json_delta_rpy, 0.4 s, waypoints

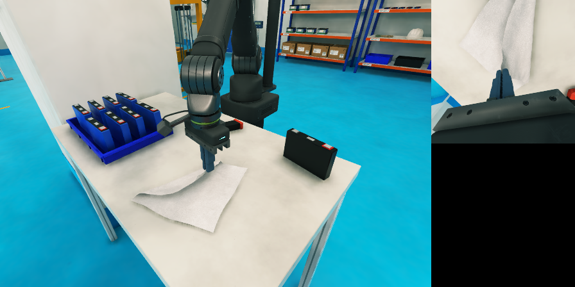R 535 292 91, 0 -1 -100, -10 -100 1, 2. Camera 813 618 430, -58 -61 -54, -71 70 -4

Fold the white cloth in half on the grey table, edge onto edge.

{"arm": {"position": {"x": -18.4, "y": 74.7, "z": -1.0}, "rotation": {"roll": 0.6, "pitch": 0.1, "yaw": 11.7}, "grip": 0.00}}
